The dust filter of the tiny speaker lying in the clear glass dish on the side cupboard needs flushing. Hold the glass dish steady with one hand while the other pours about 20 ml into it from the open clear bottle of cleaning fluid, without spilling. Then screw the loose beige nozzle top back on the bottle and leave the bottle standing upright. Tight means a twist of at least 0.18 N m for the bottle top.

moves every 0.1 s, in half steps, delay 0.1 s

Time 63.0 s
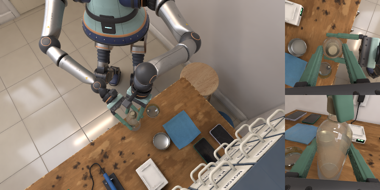C566 R499691303572525436434499425062e401661384 L495672306484595475411497546042e547640371

L504500498530482483500
L502500499530482483500
L502500499526476485500
L502500499516444492500
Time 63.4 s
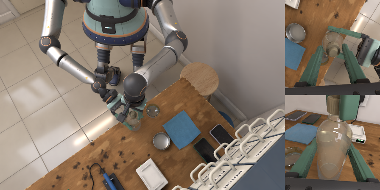C566 R499691303572525436434499425062e401661384 L495672307497600496405499532042e530633367

L502502499505408497500
L502502499499392498500
L499502498499390498500
L501502497500388500500
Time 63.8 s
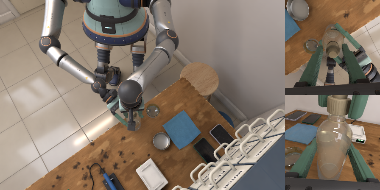C566 R499691303572525436434499425062e401661384 L495672307500600500406500466042e527633367

L501502497500390500500
L502502499499390498500
L500502500499390498500
L500502500500388500500
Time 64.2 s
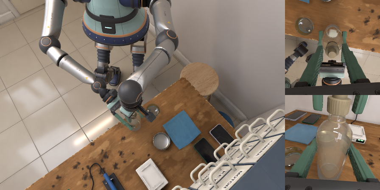C566 R499691303572525436434499425062e401661384 L495672307500600500461500408042e527633367

L499502498500388500500
L501502497500388500500
L499500498500396500500
L502500499500436500500
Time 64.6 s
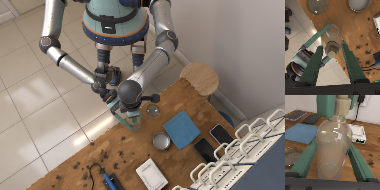C566 R499691303572525436434499425062e401661384 L495672307500600500542500409042e527634367

L500502500500476500500
hold
hold
L497500499500500500496
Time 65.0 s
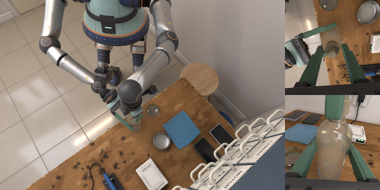C566 R499691303572525436434499425062e401661384 L495672307500600500558500419042e527634367

L496502500500500500478
hold
hold
hold
